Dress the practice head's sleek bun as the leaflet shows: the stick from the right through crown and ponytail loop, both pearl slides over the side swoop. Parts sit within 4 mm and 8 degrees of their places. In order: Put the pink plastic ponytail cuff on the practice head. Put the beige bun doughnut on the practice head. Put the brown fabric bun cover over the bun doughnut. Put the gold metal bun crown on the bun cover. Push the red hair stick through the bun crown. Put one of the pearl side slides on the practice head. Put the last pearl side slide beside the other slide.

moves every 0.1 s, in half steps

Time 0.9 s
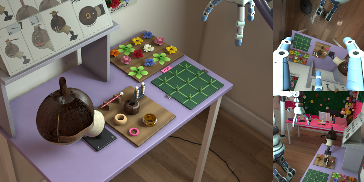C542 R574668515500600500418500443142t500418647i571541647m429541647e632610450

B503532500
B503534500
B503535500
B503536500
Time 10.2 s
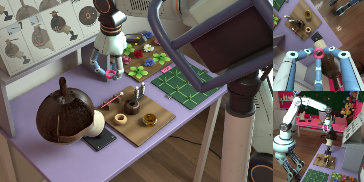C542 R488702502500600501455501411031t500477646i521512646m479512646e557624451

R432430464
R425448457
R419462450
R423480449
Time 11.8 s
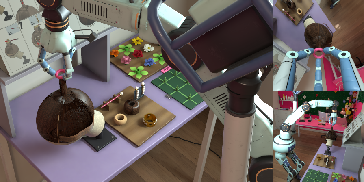C542 R456690484500600500454500411031t500477646i521512646m479512646e534638450

R500520500
R500520500
R500520500
R500520500
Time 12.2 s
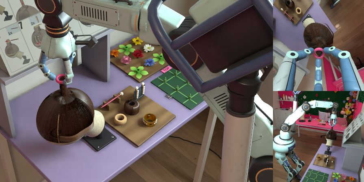C542 R456695484500600500454500411031t500477646i521512646m479512646e535638450

R500524500t500503499i496497498m504498499
R500526500
R500528500
R500530500
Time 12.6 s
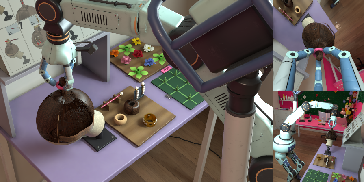C542 R456701484500600500454500411032t500477646i521512646m479512647e535638450

R500530500
R500528500
R500524500
R500520500
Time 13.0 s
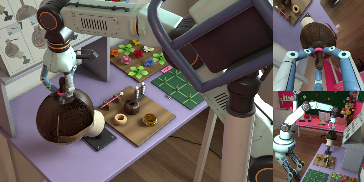C542 R456707484500600500454500411032t500477646i521512646m479512647e535638450

R500510500
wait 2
Rt500502499i497498499m503499499
Rt500501500i499499500m501500500
Rt500499500i501501500m499501500
Rt500497500i503502500m497502500
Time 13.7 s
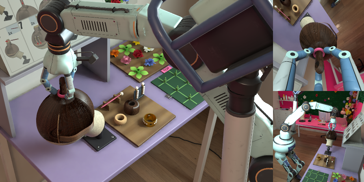C542 R456708484500600500454500411034t500476647i522512646m478513647e535638450

Rt500495500i504503500m496502500
Rt500486500i511507500m489506500
Ri509505500m491505500
hold
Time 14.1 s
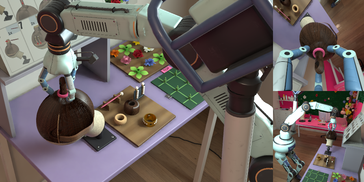C542 R456708484500600500454500411057t500463647i532518647m469518647e535638450

hold
hold
R500498500
R500480500
R500458500
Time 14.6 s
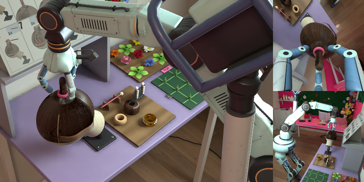C542 R456705484500600500454500411060t500462647i533519647m467519647e535638450

R500438500
R502428502
R513428516500504500500
R531440533498510498500
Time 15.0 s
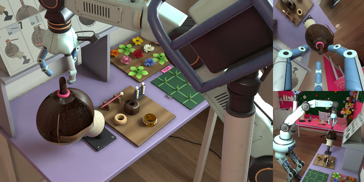C542 R458690487500600500452500412060t500462647i533519647m467519647e536637450

R553470555498518498500
R568502571500524500500
R575514575502528500500
R573516574502532500500
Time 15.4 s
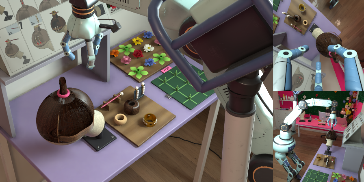C542 R473690502500600500436500423060t500462647i533519647m467519647e544633454

R571522572500534498500
R568530571500534498500
R564544567502536500500
R558556558502536500500
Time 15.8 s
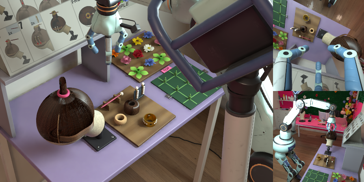C542 R488698517500600500418500443060t500462647i533519647m467519647e552630459

R548568548500536500500
R538580538500538500500
R528590529502538498500
R520594521502536498500
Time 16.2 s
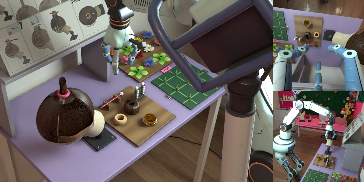C542 R496716524501600500405500468060t500462647i533518647m467519647e553632463

R515600513500536500500
R508602509500534500500
R505604505502532500500
R502604502502532500500
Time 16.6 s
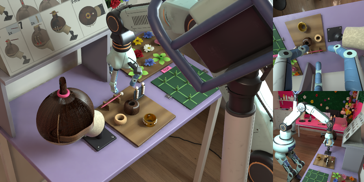C542 R497739526501600500400501493060t500462647i533518647m467519647e550638468

R500596500500528500500
R500586500500522500500
R500574500502518502500
R500560500502514502500
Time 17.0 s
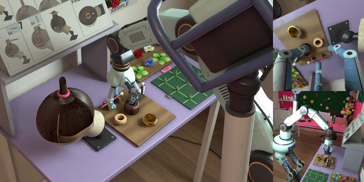C542 R497757526500600500401500510060t500462647i533518647m467519647e546645473

R500532500
hold
hold
hold
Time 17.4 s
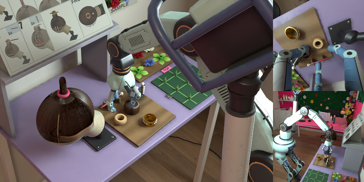C542 R497760526500600500401500512060t500462647i533518647m467519647e545647474

R502534498
R504566497
R504572497
R502562500500500500500
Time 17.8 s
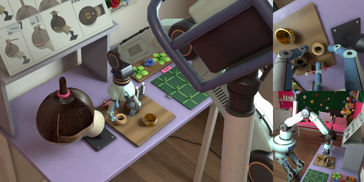C542 R498773526500600500401500511060t500462647i533518647m467519647e542652477

R502550500
R500536500
R500520500
hold
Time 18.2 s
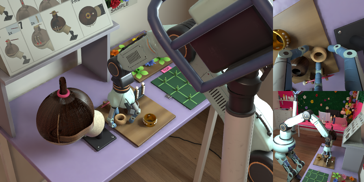C542 R498779526500600500401500511060t500462647i533518647m467519647e540657480

hold
Rt500505500i496498500m505497500
hold
Rt500505500i496498500
Rt500505500i496498500m505497500
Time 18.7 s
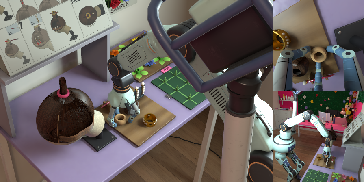C542 R498779526500600500401500511051t500467647i530517646m472516647e540657479

Rt500505500i496498500m505497500
Rt500505500i496498500m505497500
Rt500505500i496498500m505497500
Rt500502499i497499499m503498499
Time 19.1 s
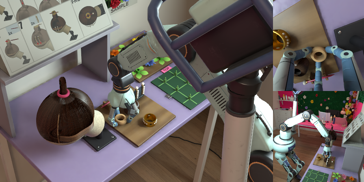C542 R498779526500600500401500511042t500472647i526515647m476514647e540657479

Rt500505498i493496498m507496497
Ri493496497m508496496
Rm507496497
Rt500505498
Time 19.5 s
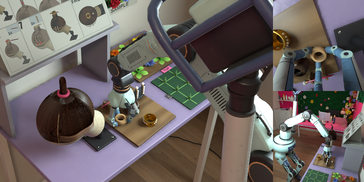C542 R498779526500600500401500511041t500472647i526515646m476514646e540657479

hold
hold
R500480500
R500458500
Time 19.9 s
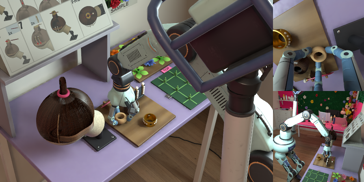C542 R498776526500600500401500511041t500472646i526515646m476514646e541656479

R500440498
R498428500
R498414500
R496402499
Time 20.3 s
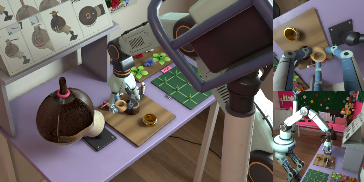C542 R498759525500600500401500511041t500472646i526515646m476514646e545647475

R493396493
R488394488
R483396483
R476398478
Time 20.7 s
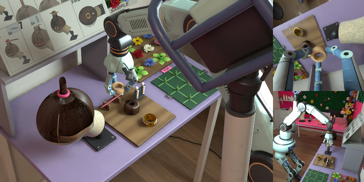C542 R494735522500600500401500512041t500472646i526515646m476513646e549638467

R470402471
R467404468
R463404464
R462406462
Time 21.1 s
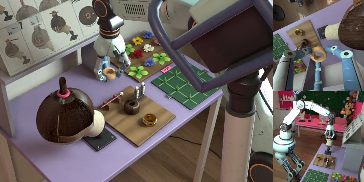C542 R487714515500600500401500512041t500472646i526515646m476513646e551632461

R462406462
R460410461
R455418454498500500500
R447428447
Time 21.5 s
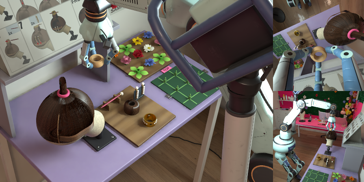C542 R477694505500600500401500512041t500472646i526515646m476513646e549631456

R437444439
R432462433
R433482435
R437494439
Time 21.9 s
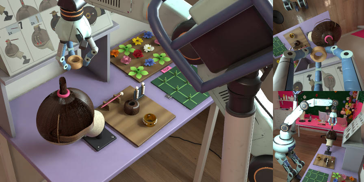C542 R463687491500600500401500512041t500472646i526515646m476513646e540635452

R450502449
R462506460
R477504478
hold
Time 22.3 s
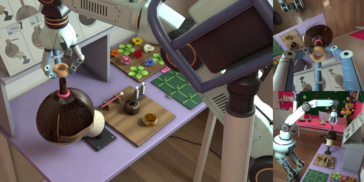C542 R456688484500600500401500512041t500472646i526515646m476513646e534639450

hold
hold
R502508500
R502516502
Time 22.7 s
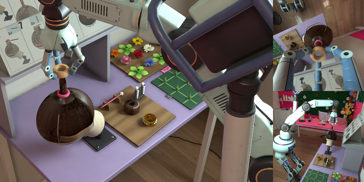C542 R456689484500600500401500512041t500472646i526515646m476513646e534639450

R502518502
R502520500
R500520500i494495498m507497498
R500520500
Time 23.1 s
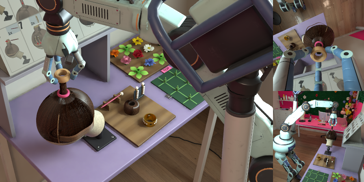C542 R456693484500600500401500512041t500472646i526514646m476514646e535638450

R500522500
R500524500
R500526500
R500530500
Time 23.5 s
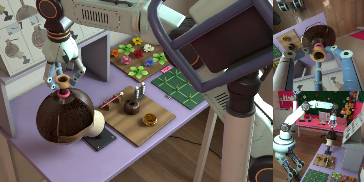C542 R456699484500600500401500512041t500472646i526514646m477514646e536638450

R500532500
R500532500
R500524500
R500518500
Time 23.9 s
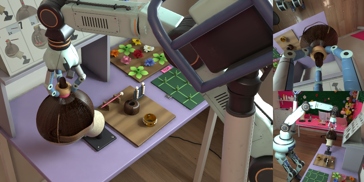C542 R456705484500600500401500512041t500472646i526514646m477514646e536638450

R502512498
Ri493497498m506496498
R500500500
hold
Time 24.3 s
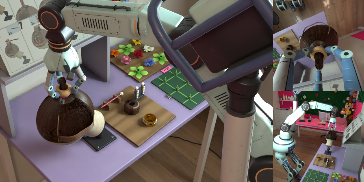C542 R456706484500600500401500512041t500472646i526515646m476514647e536638450

Rt500504499i495497498m505497498
Rt500501500i498499500m502499500
Rt500499500i501500500m499501500
Rt500497500i503502500m497502500
Rt500495500i504502500m496503500
Rt500485500i513508500m486508500
Rt500487500i510506500m488507500
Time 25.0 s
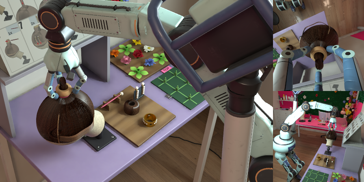C542 R456706484500600500401500512055t500464647i532518647m470518647e536638450

hold
hold
hold
R500496500
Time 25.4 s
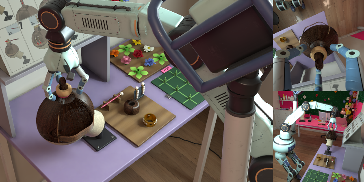C542 R456706484500600500401500512073t500456646i538522646m462522647e536638450

R500478500
R500458500
R500440500
R503430504
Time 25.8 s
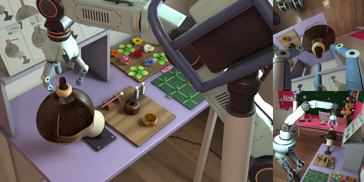C542 R456695484500600500401500512073t500455646i538522646m462522647e536637450

R521438525
R542458549
R559484566
R569508574
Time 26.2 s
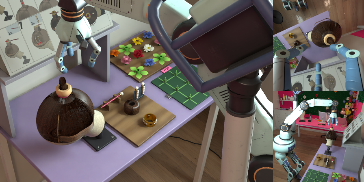C542 R467688496500600499401500512073t500455646i538522646m462522647e540635453

R572516578
R569518576500502500500
R569526576
R569534574502502498500
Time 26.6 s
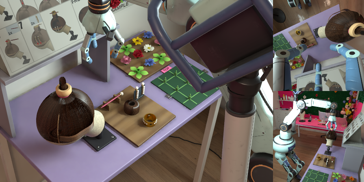C542 R482694512500600499401500513073t500455646i538522646m462522647e549632458

R564546569
R557560565500502500500
R549570556
R546580550502502500500
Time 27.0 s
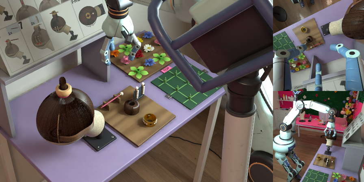C542 R495708526500600499401500514073t500455646i538522646m462522647e553632464

R541588543
R534594538502502500500
R526596532
R523600526500502500500
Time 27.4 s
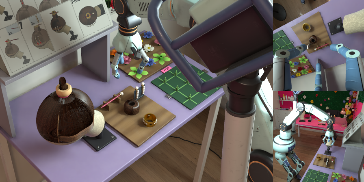C542 R502729534500600499401500515073t500455646i538522646m462522647e553637470

R521600523
R520600521502502500500
R518594519
R516586517
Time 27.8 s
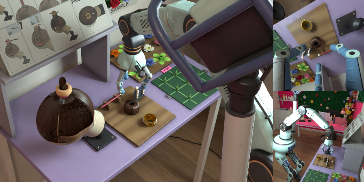C542 R506750538500600499401501516073t500455646i538522646m462522647e551645477

R513572514
R510556512
R505532507
R502510502
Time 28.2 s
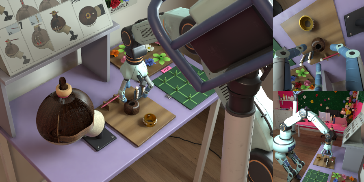C542 R508761541500600499401500516073t500455646i538522646m462522647e549651481

hold
hold
R500528500
R500556500
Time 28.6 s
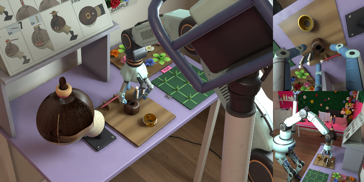C542 R508765540500600499401500516073t500455646i538522646m462522647e549652482

R500562500500502500500
R500554500
R500544500
R500532500
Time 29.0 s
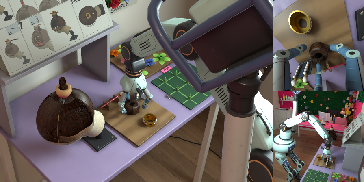C542 R508776541500600499401500517073t500455646i538522646m462522647e547659485

R500516500
hold
hold
hold
Rt500505500i496498500m504497500
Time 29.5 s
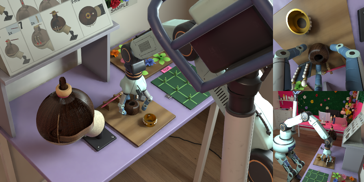C542 R508777541500600500401500517073t500456646i538522646m462522647e546660486

hold
Rt500505500i496498500m504497500
Rt500505500i496498500m505497500
Rt500505500i496498500m505497500
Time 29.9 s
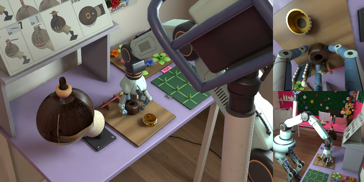C542 R508777541500600500401500517060t500463647i534519647m467519647e546660486

Rt500505500i496498500m505497500
Rt500505500i496498500m505497500
Rt500501500i499499500m502499500
Rt500504499i495497499m506497498
Rt500506498i492496498m508495497
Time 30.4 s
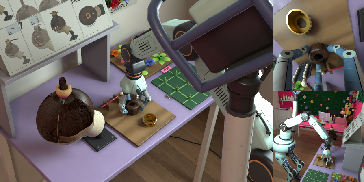C542 R508777541500600500401500517055t500465647i532518647m470518647e546660486

hold
Ri493496498
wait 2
R500480500
R500458500
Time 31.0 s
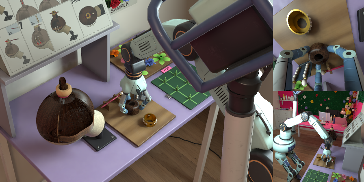C542 R508775541500600500401500517054t500465646i531518647m470517647e547659485

R500440500
R498428500
R498414500
R495402497
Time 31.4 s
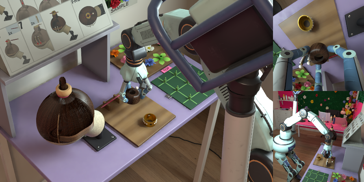C542 R508760540500600500401500517054t500465646i531518647m470517647e550650481

R490396490
R483398483
R475400474
R469406467
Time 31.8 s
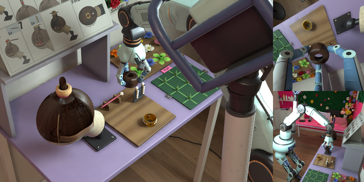C542 R504737537500600500401500517054t500465646i531518647m470517647e552640473

R462410460
R457414453
R454416450
R454420450
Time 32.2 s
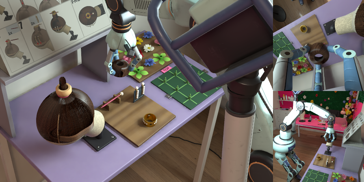C542 R495717527500600500401500517054t500465646i531518647m470517647e552634465

R454422450
R453422448498498500500
R451420446
R451424444
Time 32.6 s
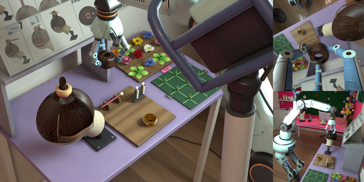C542 R484699515500600500401500517054t500465646i531518647m470517647e550632459

R446434441
R439444436
R434458431
R433470427
